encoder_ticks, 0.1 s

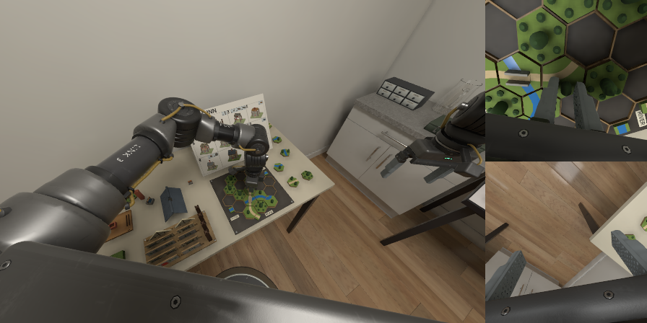R joints -41 133 31 111 -62 22 143, 470 -424 279, 0 0 -100, 0 100 0, 110. L joints 84 0 -113 78 -67 -2 78, 510 29 31, 0 1 -100, 100 -2 0, 20. Torso joints 779. Base. Head 9 50. Camera 126 12 670, 63 10 -77, 16 -99 0
1580,3559,2406,3311,1346,2302,3674,110,3000,2049,765,2939,1288,2028,2938,20,779,0,0,2048,2150,2618

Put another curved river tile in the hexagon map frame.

1580,3559,2406,3312,1346,2301,3674,110,3009,2051,771,2950,1280,2031,2944,20,779,0,0,2048,2148,2618
